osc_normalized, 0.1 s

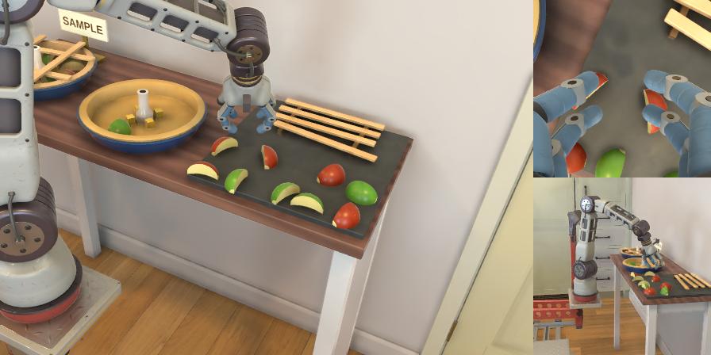R 719 -255 96, 40 14 -91, 44 -90 5, 40, tips 19 -28 146, 18 28 147, -18 28 147, -18 -28 147. Base. Camera -177 -669 683, 75 30 -60, 42 -91 7

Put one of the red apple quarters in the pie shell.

[0.019, -0.087, -0.021, 0.015, -0.008, 0.039, 0.36, 0.000, 0.000, 0.000, 0.000, 0.000, 0.000, 0.000, 0.000, 0.000, 0.000, 0.000, 0.000, 0.000, 0.000, 0.000]
